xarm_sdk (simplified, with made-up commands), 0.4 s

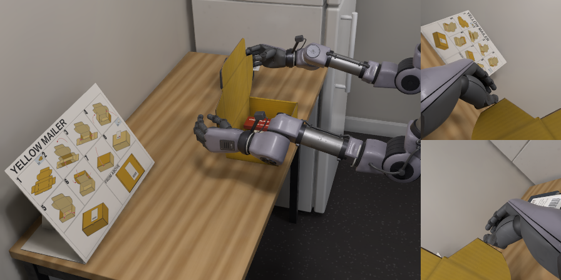R 689 -191 1032, 66 75 0, 75 -66 1, 10, tips 15 34 125, 22 59 126, 5 60 126, -12 60 121, -31 61 109. L 686 197 1031, 68 -73 0, -73 -68 0, 10, tips 15 -34 125, 22 -59 126, 5 -59 125, -12 -60 122, -31 -61 110. Base. Camera 200 1329 1809, 32 -76 -57, -94 -35 -7
right.set_servo_cartesian([689.1, -190.6, 1032.3, 85.5, -89.7, 143.2])
right.set_gripper_position(88)
right.move_thumb(15.4, 34.5, 124.7)
right.move_index(21.5, 59.1, 125.6)
right.move_middle(5.0, 59.7, 125.7)
right.move_ring(-11.9, 60.0, 121.4)
right.move_little(-31.0, 61.1, 109.4)
left.set_servo_cartesian([686.4, 196.9, 1031.2, -48.4, -89.9, -178.9])
left.set_gripper_position(92)
left.move_thumb(15.0, -34.0, 124.7)
left.move_index(21.5, -59.4, 125.9)
left.move_middle(5.0, -59.5, 125.5)
left.move_ring(-11.9, -59.9, 121.9)
left.move_little(-30.9, -60.7, 109.7)
base.move(0.0, 0.0, 0.0)

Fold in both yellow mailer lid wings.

right.set_servo_cartesian([669.0, -181.9, 1031.7, 83.3, -89.8, 145.4])
right.set_gripper_position(90)
right.move_thumb(15.4, 34.2, 124.8)
right.move_index(21.3, 59.3, 125.7)
right.move_middle(5.0, 59.8, 125.9)
right.move_ring(-12.3, 60.0, 121.5)
right.move_little(-30.6, 61.1, 109.4)
left.set_servo_cartesian([665.3, 188.4, 1031.5, -25.2, -89.9, -202.1])
left.move_thumb(15.0, -33.9, 124.9)
left.move_index(21.7, -59.3, 125.9)
left.move_middle(5.0, -60.2, 124.7)
left.move_ring(-12.4, -59.9, 121.2)
left.move_little(-30.8, -60.7, 109.7)
base.move(0.0, 0.1, 0.0)
